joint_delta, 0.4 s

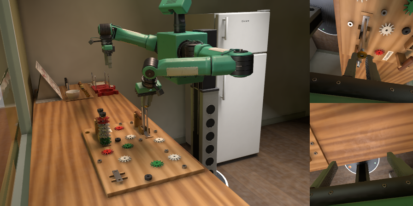R joints 108 32 -89 111 -72 94 -101, 494 -87 310, 0 0 -100, 0 -100 0, 110. L joints 85 93 -87 120 -66 76 -63, 411 407 186, 1 -45 -89, 100 6 -2, 19. Torso joints 681. Base. Camera 768 1620 580, -30 -91 -30, -94 33 -4

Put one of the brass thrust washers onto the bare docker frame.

L443492461491465422466481 B500500500
